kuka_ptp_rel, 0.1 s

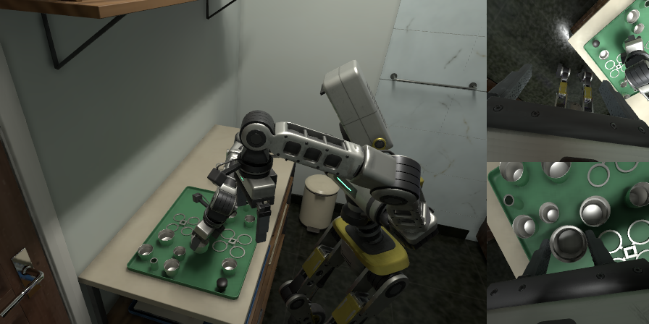R joints 96 13 -102 76 -105 89 112, 553 -93 94, 28 -30 -91, -74 -67 -1, 56. L joints 142 14 -134 52 -36 104 -155, 495 176 402, 0 0 -100, 0 -100 0, 110. Torso joints 387. Base. Camera 706 674 869, -30 -80 -52, -94 33 5

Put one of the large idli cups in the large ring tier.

R: PTP_REL {A1 0.51, A2 3.21, A3 -0.05, A4 2.93, A5 0.38, A6 1.59, A7 3.31}
R: GRIP(46.5)
